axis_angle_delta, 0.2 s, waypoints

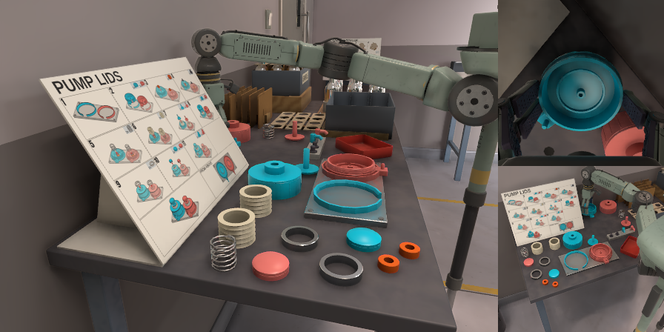R 849 -147 48, 0 0 -100, 50 -87 0, 103. Base. Camera 712 797 315, 4 -94 -35, -100 -3 -2

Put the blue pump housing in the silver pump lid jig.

position: 0.0 0.1 5.3; rotation: -0.97 0.23 -0.04 0.1; gripper: 9.9
base: 0.0 0.0 0.0
